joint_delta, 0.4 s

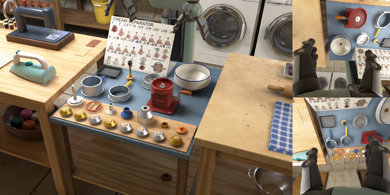R joints 143 28 -122 114 -69 40 80, 460 -148 394, 0 0 -100, 0 100 0, 126, tips 0 -75 145, 23 74 147, 0 74 147, -23 74 147. L joints 142 35 -131 106 -72 36 -118, 505 234 378, 0 0 -100, 0 -100 0, 126, tips 0 76 145, 23 -74 147, 0 -74 147, -23 -74 147. Torso joints 715. Base. Camera 1889 578 1010, -76 -31 -58, -37 93 -1

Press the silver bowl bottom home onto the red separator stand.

R500502498500500500497500 L498497501498500501501500 B568501500
